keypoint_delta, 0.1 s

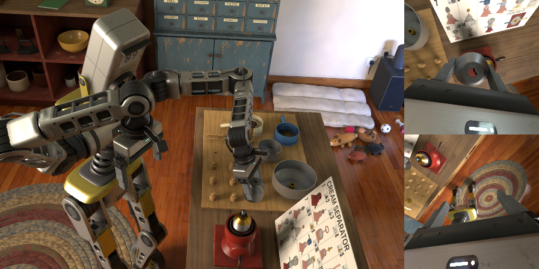R -119 706 675, 0 100 0, -57 0 -82, 110. L 212 999 882, 33 93 -18, -47 0 -88, 69. Base. Camera 2036, 3 66 75, 100 -4 0

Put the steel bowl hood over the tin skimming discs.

R500500500 L476495460500500504499500493 B500500500
